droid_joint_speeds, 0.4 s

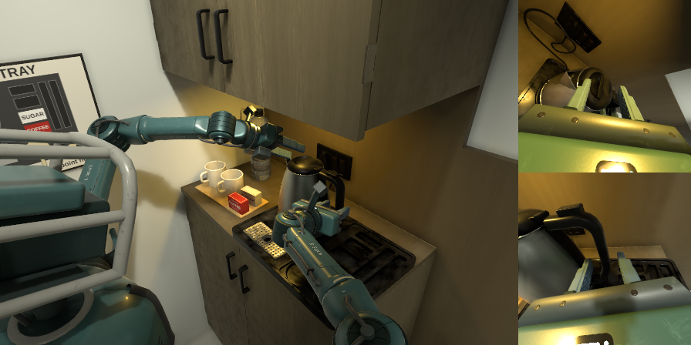R joints 101 11 -99 89 26 -60 85, 630 76 139, 92 27 -28, 29 -95 6, 45. L joints 138 50 -120 102 -100 44 90, 601 216 254, 85 -21 -48, 14 -79 59, 49. Torso joints 247. Base. Camera 125 -399 629, 45 75 -49, 84 -53 -5

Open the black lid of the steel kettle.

[-0.05, -0.10, 0.01, -0.25, 0.00, 0.13, -0.07, 0.69, -0.22, -0.06, 0.10, -0.33, 0.37, -0.16, -0.33, 0.76, 0.000, 0.000, 0.000, 0.000]
